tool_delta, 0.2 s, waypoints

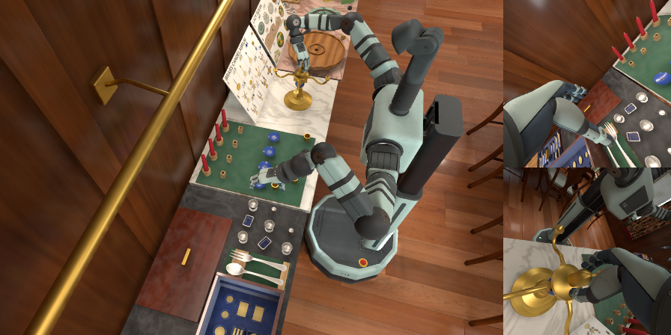R 217 1116 1334, -1 100 0, 40 1 -92, 42, tips 12 12 105, 20 66 105, 5 67 105, -8 34 55. L 35 989 593, 0 100 0, 96 0 -27, 81, tips 13 10 103, 18 -89 104, 3 -89 105, -11 -90 102. Base. Camera 1344, -2 83 56, 100 2 0

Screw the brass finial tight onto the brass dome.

R499501500500500445499t500500500m500500500r500500500 L499500500 B500500500
